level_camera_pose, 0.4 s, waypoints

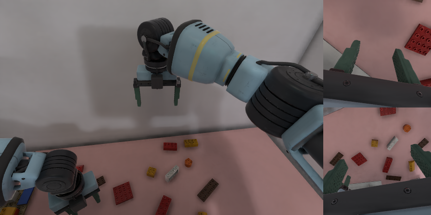R -13 319 419, 0 100 -1, 100 0 3, 110. L -233 546 189, 0 100 1, 84 0 55, 58. Base. Camera 632, 0 63 77, 100 0 0
R497580355500600499600500503110 L442637297500600501584500555058 B500500500

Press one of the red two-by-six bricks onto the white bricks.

R497580355500600500600500503110 L470639298500600500599500510058
